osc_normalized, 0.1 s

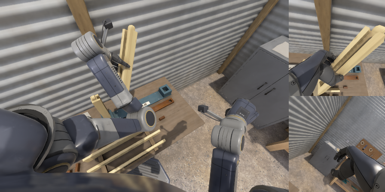R 423 -298 1209, 46 -32 -83, 69 -46 56, 31, tips 15 24 124, 24 70 125, 7 70 126, -10 40 66, -22 39 59. L 508 225 1268, 39 -57 -73, -46 -80 38, 44, tips 16 -17 124, 20 -77 125, 3 -76 125, -14 -74 122, -28 -71 109. Base. Camera 107 17 1659, 53 14 -84, 25 -97 0

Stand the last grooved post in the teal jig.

[0.000, 0.000, 0.000, 0.000, 0.000, 0.000, 0.35, 0.000, 0.000, 0.000, 0.000, 0.000, 0.000, 0.000, 0.000, 0.000, 0.000, 0.000, 0.000, 0.000, 0.000, 0.000, 0.000, 0.000, 0.000, 0.000, 0.000, 0.000, 0.39, 0.000, 0.000, 0.000, 0.000, 0.000, 0.000, 0.000, 0.000, 0.000, 0.000, 0.000, 0.000, 0.000, 0.000, 0.000, 0.058, -0.006, -0.029]
